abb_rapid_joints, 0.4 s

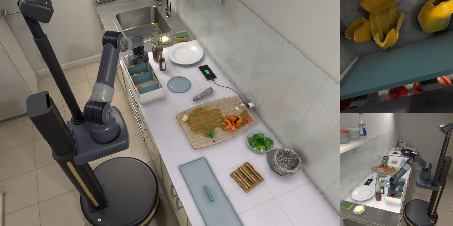R joints -54 61 59 0 60 -38, 407 469 21, 1 1 -100, -100 -2 -1, 49. Torso joints 580. Base. Camera 118 -925 1226, 21 60 -77, 93 -37 -4
MoveAbsJ [-53.5,60.9,59.0,0.0,59.5,-37.6], vmax, fine, tool0;
g_MoveTo 49.4;
Set_torso [580.1];
Set_base [0.0,0.0,0.0];

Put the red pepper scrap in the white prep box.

MoveAbsJ [-53.5,58.9,58.8,0.0,61.7,-37.6], vmax, fine, tool0;
